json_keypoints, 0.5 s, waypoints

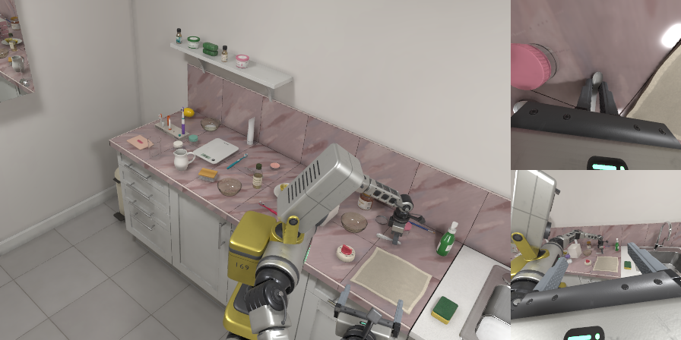R 303 -249 525, 10 99 -7, 99 -9 12, 110. L 427 586 13, 8 0 -100, -11 -99 -1, 14. Base. Camera 203 -979 1325, -23 79 -57, 94 33 8
{"right": {"points": [291.3, -368.2, 533.9, 239.2, -243.1, 517.5, 367.7, -255.1, 533.4]}, "left": {"points": [417.3, 586.8, 132.6, 424.6, 569.4, 12.8, 428.5, 603.5, 13.0]}, "base": [0.0, 0.0, 0.000]}

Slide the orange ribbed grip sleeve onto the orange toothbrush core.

{"right": {"points": [291.4, -368.1, 533.9, 239.3, -243.0, 517.5, 367.8, -255.0, 533.4]}, "left": {"points": [417.2, 587.0, 132.6, 423.1, 557.6, 12.8, 429.8, 615.5, 13.1]}}
